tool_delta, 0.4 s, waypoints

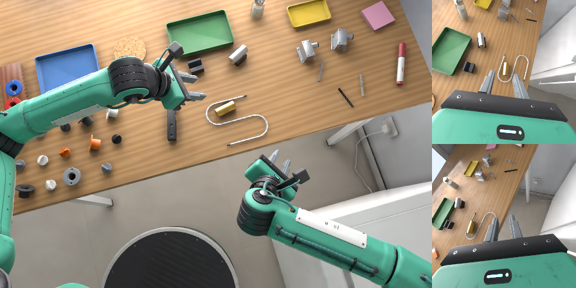R 156 863 147, 36 70 61, 74 19 -65, 24. L -50 844 325, 60 77 21, 43 -9 -90, 41. Camera 1023, 0 98 21, 100 0 0

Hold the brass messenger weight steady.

R401448550466475510500 L479524613511485502500
